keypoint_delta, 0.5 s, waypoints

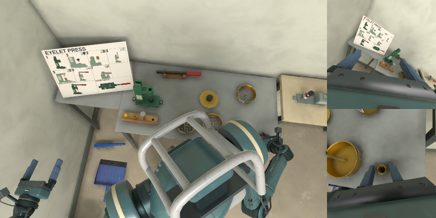R 543 1175 244, -11 82 56, 98 1 18, 40. L -421 820 66, 13 30 95, 93 -36 -1, 110. Base. Camera 1999, 1 95 32, 100 -1 0

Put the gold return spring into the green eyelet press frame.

R500501500519501504481501497 B500500500
